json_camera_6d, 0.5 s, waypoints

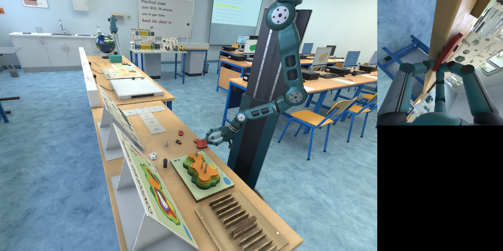R 107 82 1080, -93 32 21, -38 -81 -44, 5, tips 0 -20 153, 5 3 146, -5 3 147. Base. Camera 1407, 7 -87 -49
{"arm": {"position": [0.107, 0.082, 1.080], "rotation": [-0.028, 0.490, -0.871, -0.377, -0.813, -0.445], "gripper": 0.005, "thumb": [0.000, -0.020, 0.153], "index": [0.005, 0.003, 0.146], "middle": [-0.005, 0.003, 0.147]}, "base": [0.000, 0.000, 0.000]}

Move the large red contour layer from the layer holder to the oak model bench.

{"arm": {"position": [0.108, 0.083, 1.081], "rotation": [-0.030, 0.489, -0.872, -0.398, -0.806, -0.438], "gripper": 0.129, "thumb": [0.000, -0.078, 0.155], "index": [0.066, 0.038, 0.155], "middle": [-0.064, 0.037, 0.156]}, "base": [0.000, 0.000, -0.001]}
